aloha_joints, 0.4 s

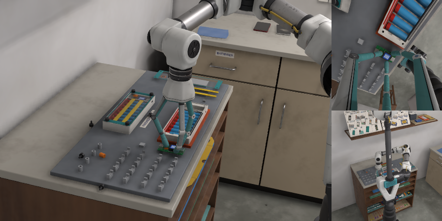R joints 115 35 -112 109 -79 75 66, 465 -70 37, 0 0 -100, -100 -4 0, 31, tips 0 -22 199, 19 11 200, -19 10 200. Torso joints 272. Base. Camera 109 1169 757, 27 -86 -43, -94 -33 7
[2.007, 0.615, -1.958, 1.896, -1.375, 1.314, 1.161, 0.17, 0.000, -0.022, 0.199, 0.019, 0.011, 0.200, -0.019, 0.010, 0.200, 0.272, 0.000, 0.000, 0.000]

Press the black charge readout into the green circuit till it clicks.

[2.019, 0.617, -1.947, 1.893, -1.360, 1.331, 1.155, 0.22, 0.000, -0.025, 0.199, 0.022, 0.013, 0.200, -0.023, 0.012, 0.200, 0.272, 0.000, 0.000, 0.000]
